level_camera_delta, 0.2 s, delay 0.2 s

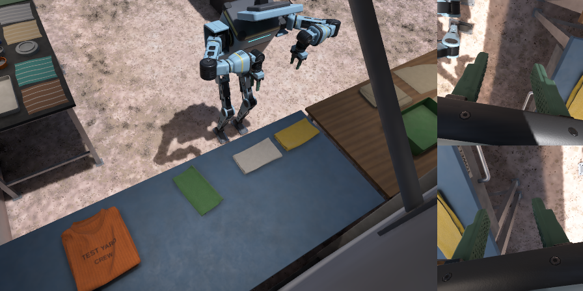R 308 1306 1335, 9 98 -17, -48 19 86, 50. L 581 1269 1517, 0 100 -1, 50 -1 -87, 51. Base. Camera 2323, 5 83 56, 100 -6 0

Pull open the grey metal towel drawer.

R494561471473499485500 L500500500 B500500500
